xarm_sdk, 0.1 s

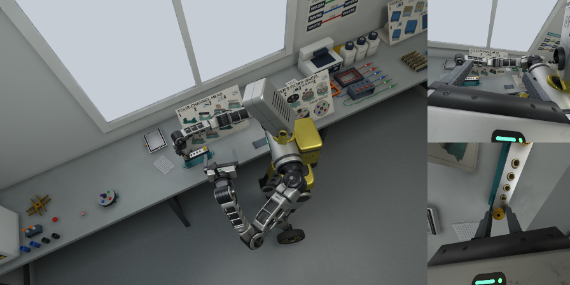R 569 -217 102, 0 0 -100, -71 71 0, 31. L 345 98 559, -5 -97 -25, -100 5 3, 110. Base. Camera 307 735 1629, 4 -55 -83, -98 15 -15
right.set_servo_cartesian([568.7, -217.0, 102.2, 179.9, 0.2, -135.0])
right.set_gripper_position(237)
left.set_servo_cartesian([345.3, 97.6, 559.5, 173.6, -75.5, -86.4])
left.set_gripper_position(850)
base.move(0.0, 0.0, 0.0)

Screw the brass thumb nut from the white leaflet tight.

right.set_servo_cartesian([569.1, -217.2, 103.7, 179.9, 0.2, -118.5])
left.set_servo_cartesian([345.4, 97.8, 559.3, 173.6, -75.5, -86.4])
base.move(-0.2, 0.1, 0.0)
